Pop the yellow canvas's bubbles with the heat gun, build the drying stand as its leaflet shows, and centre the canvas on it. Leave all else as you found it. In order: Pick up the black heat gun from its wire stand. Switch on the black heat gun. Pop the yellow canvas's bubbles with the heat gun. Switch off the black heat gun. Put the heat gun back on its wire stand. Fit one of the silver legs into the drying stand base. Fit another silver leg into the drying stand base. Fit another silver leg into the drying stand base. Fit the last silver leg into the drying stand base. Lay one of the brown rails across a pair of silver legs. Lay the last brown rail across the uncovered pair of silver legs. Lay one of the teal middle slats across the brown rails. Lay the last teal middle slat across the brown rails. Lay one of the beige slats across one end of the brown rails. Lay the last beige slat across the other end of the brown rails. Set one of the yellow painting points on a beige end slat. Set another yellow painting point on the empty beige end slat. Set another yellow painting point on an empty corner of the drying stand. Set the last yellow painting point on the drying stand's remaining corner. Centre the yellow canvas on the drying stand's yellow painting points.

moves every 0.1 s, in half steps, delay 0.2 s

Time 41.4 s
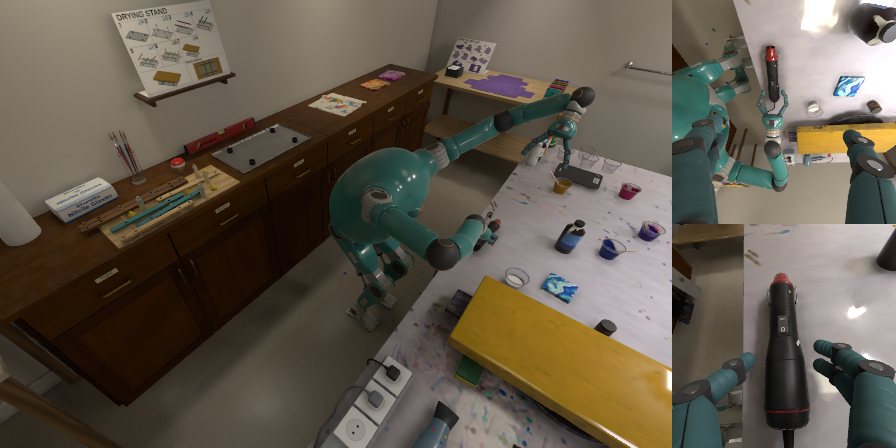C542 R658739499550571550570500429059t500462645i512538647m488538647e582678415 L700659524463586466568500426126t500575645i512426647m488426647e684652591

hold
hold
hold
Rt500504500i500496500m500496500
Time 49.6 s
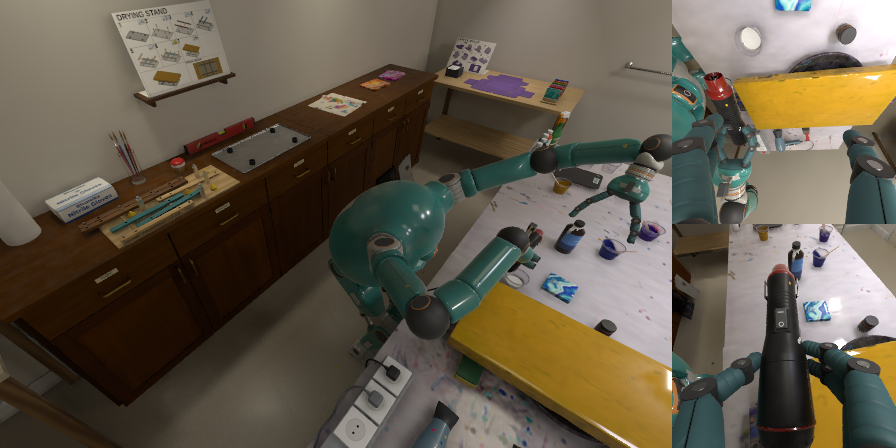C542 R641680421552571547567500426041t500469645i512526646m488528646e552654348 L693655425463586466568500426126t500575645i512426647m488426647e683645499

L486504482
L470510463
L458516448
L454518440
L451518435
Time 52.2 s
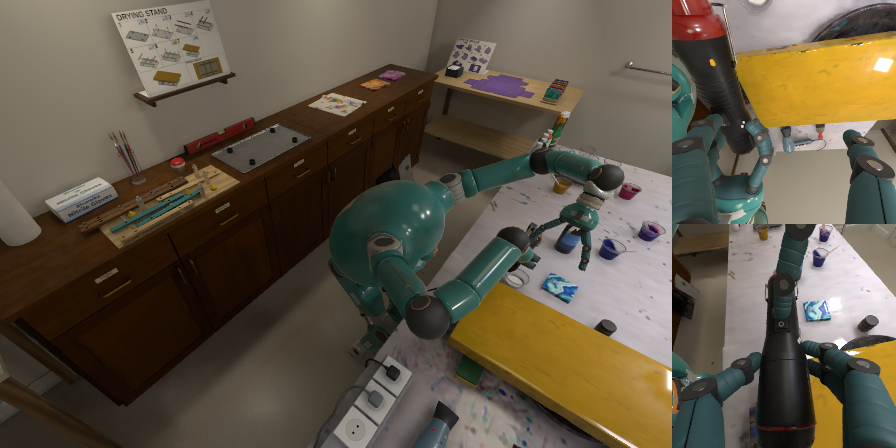C542 R641680420552571547567500426041t500469645i512526646m488528646e552654348 L663672415463586465567499426126t500575645i512425646m488426647e686650505

L501498498
L509484490
L515468483
L515464481
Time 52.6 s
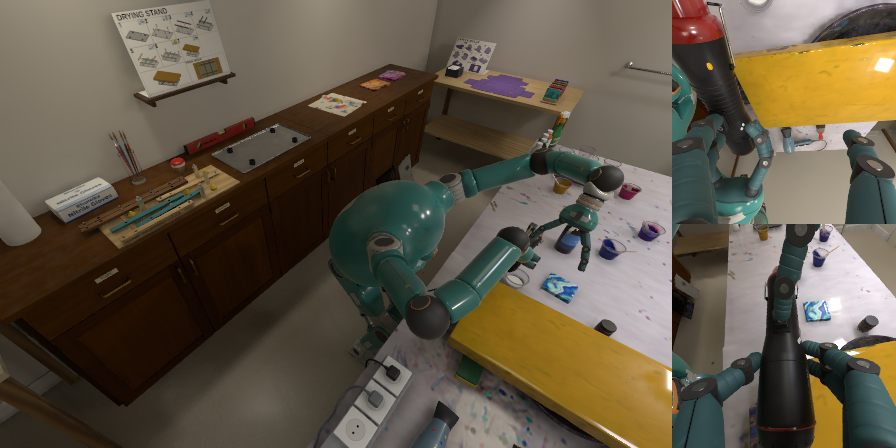C542 R641680421552571547567500426041t500469645i512526646m488528646e552654348 L663672414463586465567499425126t500575645i512426646m488426647e686650503

L515468483
L509480490
hold
hold
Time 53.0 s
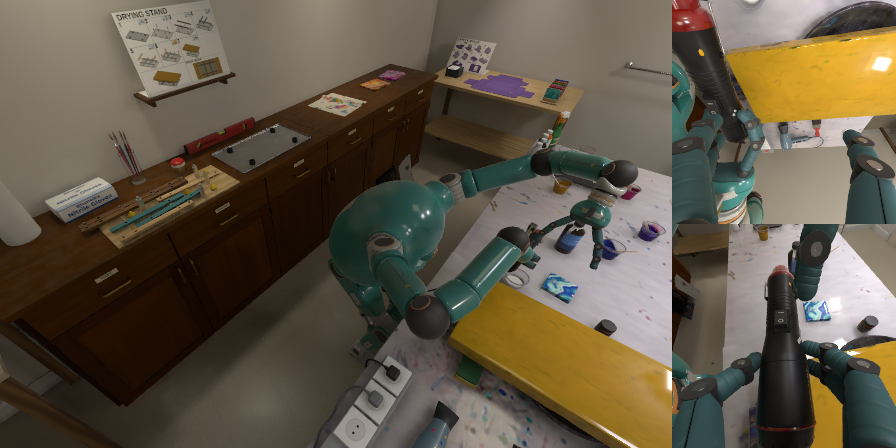C542 R641680421552571547567500426041t500469645i512526646m488528646e552654348 L666665411463586465567499425126t500575645i512426646m488426647e684647498

Rt500528490m500479494 L502500501
hold
hold
R503498472489502503500 L535490517
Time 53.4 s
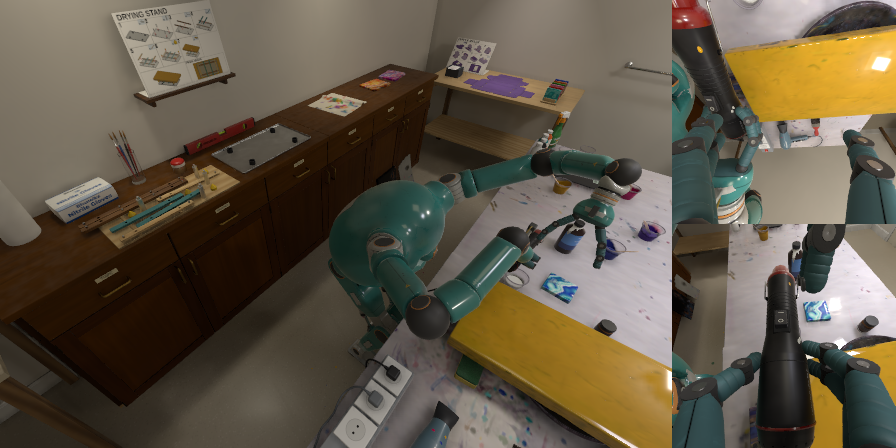C542 R641680421552571547567500426041t500469645i512526646m488528646e552654348 L667664411463586465567498426126t500575645i512426646m488426647e684647498

R507498444475504508500 L571482537
R510496430470504511500 L589478548502498501500
R512498424468504510500 L592476549
R510498422466506510500 L587476546502500499500
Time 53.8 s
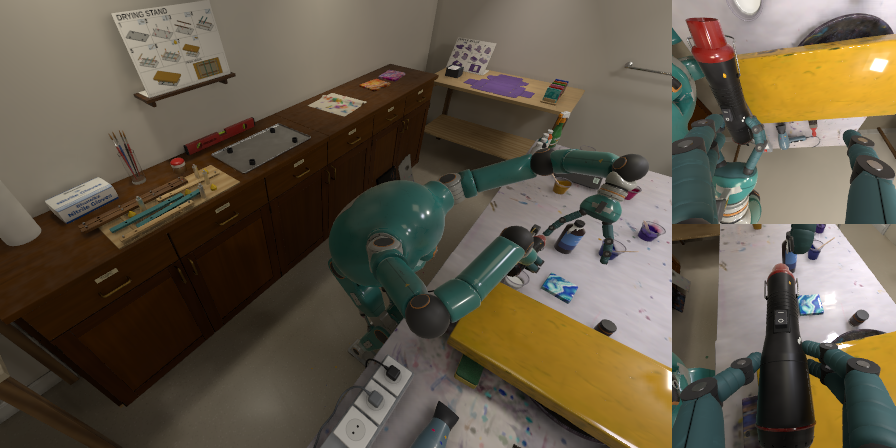C542 R642680412550578537566494425041t500469645i512526646m488528646e553652349 L677662416463586465567499426126t500575645i512426646m488426647e685648501

R510498422464506511500 L574480540504500499500
R510496424466504512500 L543488524
R510498424466504512500e515480514
R510498422466506512500e515480514 Le495492503
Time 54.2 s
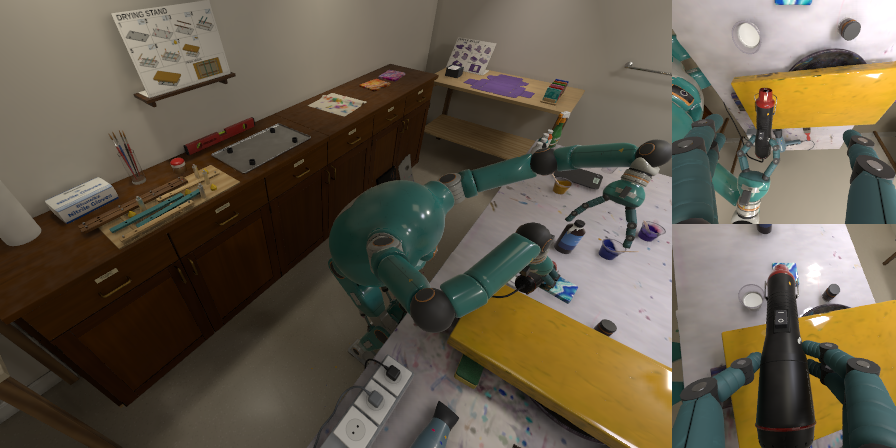C542 R644680393543589512564479426041t500469645i512526646m488528646e556649351 L695657426462586466568500426126t500575645i512426646m488426647e684647499

R510498424466506510500e517484513
R512498424464506509500
R512500424466504510500
R510498432468504510500
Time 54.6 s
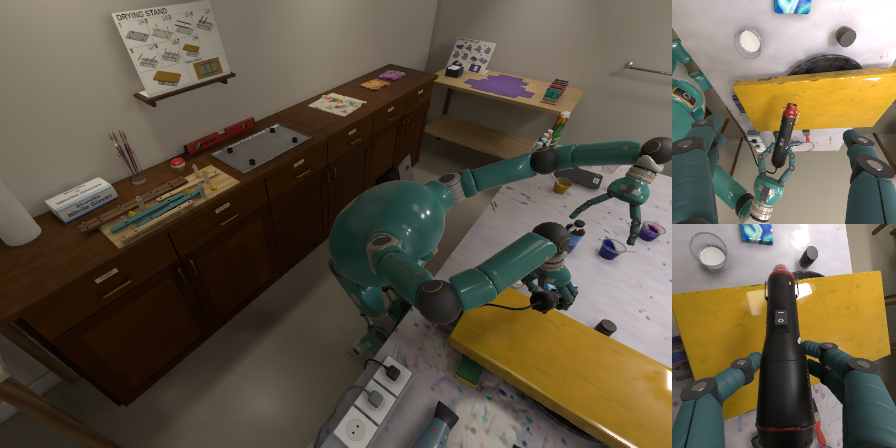C542 R646680377537592490563467430041t500469645i512526646m488528646e559646354 L695657426463587466568500426126t500575645i512426646m488426647e684646499

R509498442473504507500
R504498468484502504500
hold
hold
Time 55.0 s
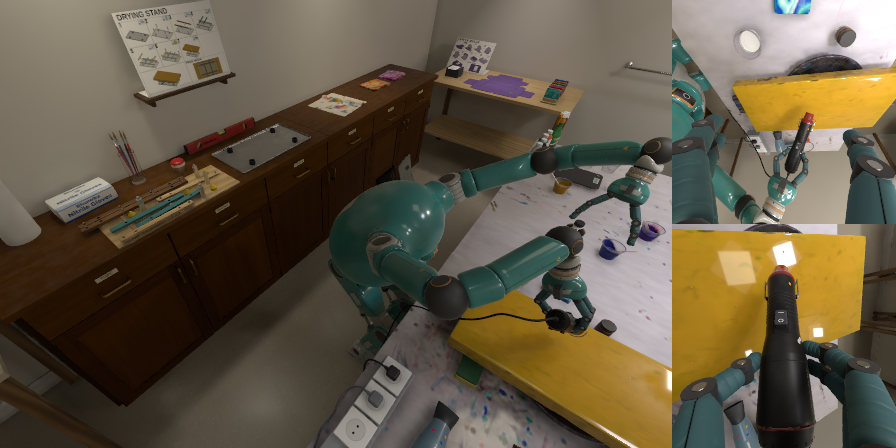C542 R648680362530590469564457436041t500469645i512526646m488528646e562645355 L695657426463587466568500426126t500575645i512426646m488426647e684646499

R501498498
R499498473
R496500445
R495500433
